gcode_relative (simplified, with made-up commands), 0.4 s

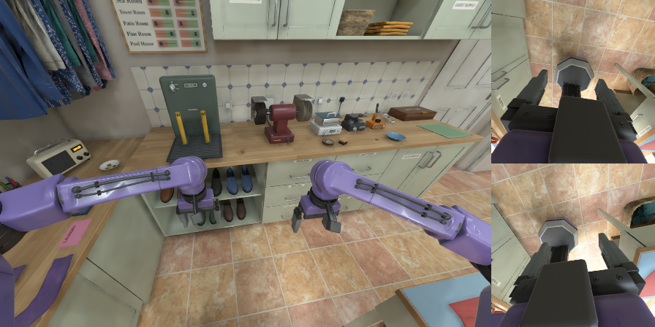R 431 -222 984, 0 0 -100, 9 -100 0, 94. L 462 128 983, 0 0 -100, 8 -100 0, 94. Base. Head -2 37. Camera 140 -4 1460, 80 -3 -60, -4 -100 0

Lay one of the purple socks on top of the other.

T1 G91 G1 X0.3 Y1.0 Z0.5
T2 G91 G1 X-0.2 Y0.9 Z0.0
M100 (base) 6.7 0.0 0.8
